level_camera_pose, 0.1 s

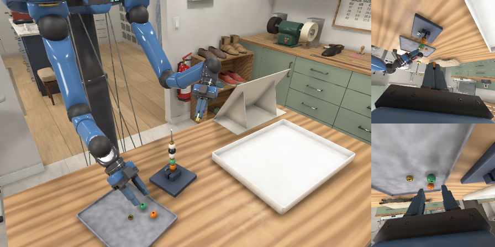R -157 670 605, 59 73 -33, 49 0 87, 42. L 54 488 863, -26 67 -69, 94 0 -35, 5. Base. Camera 730, 0 52 85, 100 0 0
R461667401559573467549500587042 L513622466474567431594500465005 B500500500

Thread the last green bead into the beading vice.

R462670401560573467549500587042 L514622466474567431594500465000
